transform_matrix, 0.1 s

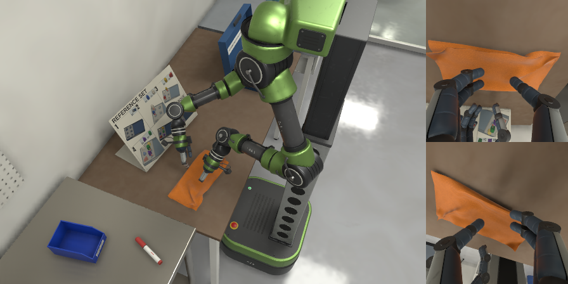R 371 205 76, -22 6 -97, 40 -91 -15, 44, tips 0 -31 145, 12 30 146, -12 30 146. L 264 240 75, 27 -3 -96, 13 99 0, 44, tips 0 31 145, 12 -30 147, -12 -30 147. Base. Camera -101 998 1363, 25 -57 -78, -92 -39 -1
right matrix: 0.891 0.396 -0.222 0.371 0.418 -0.906 0.060 0.205 -0.177 -0.147 -0.973 0.076; gripper: 0.044; thumb: 0.000 -0.031 0.145; index: 0.012 0.030 0.146; middle: -0.012 0.030 0.146
left matrix: -0.953 0.130 0.272 0.264 0.126 0.991 -0.033 0.240 -0.274 0.003 -0.962 0.075; gripper: 0.044; thumb: 0.000 0.031 0.145; index: 0.012 -0.030 0.147; middle: -0.012 -0.030 0.147
base: 0.000 0.000 0.000

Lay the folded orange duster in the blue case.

right matrix: 0.962 0.117 -0.246 0.364 0.132 -0.990 0.045 0.217 -0.239 -0.076 -0.968 0.075
left matrix: -0.953 0.130 0.273 0.264 0.126 0.992 -0.032 0.240 -0.275 0.003 -0.961 0.075; gripper: 0.043
